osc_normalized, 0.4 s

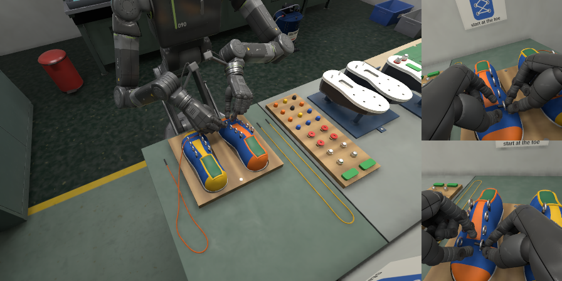R 514 -89 72, 16 66 -73, 99 -10 12, 0, tips 15 38 125, 16 54 126, 6 44 65, -10 41 59, -21 41 53. L 507 -55 88, 31 -45 -84, -95 -7 -31, 4, tips 15 -33 125, 16 -60 125, 7 -43 74, -10 -40 66, -22 -39 60. Base. Camera 927 -317 604, -56 24 -80, 45 89 -4

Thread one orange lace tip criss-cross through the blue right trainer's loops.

[0.000, 0.000, 0.000, 0.000, 0.000, 0.000, 1.00, 0.000, 0.000, 0.000, 0.000, 0.000, 0.000, 0.000, 0.000, 0.000, 0.000, 0.000, 0.000, 0.000, 0.000, 0.000, 0.022, -0.036, -0.032, 0.010, 0.034, 0.013, 0.93, 0.000, 0.000, 0.000, 0.000, 0.000, 0.000, 0.000, 0.000, 0.000, 0.000, 0.000, 0.000, 0.000, 0.000, 0.000, 0.000, 0.000, 0.000]
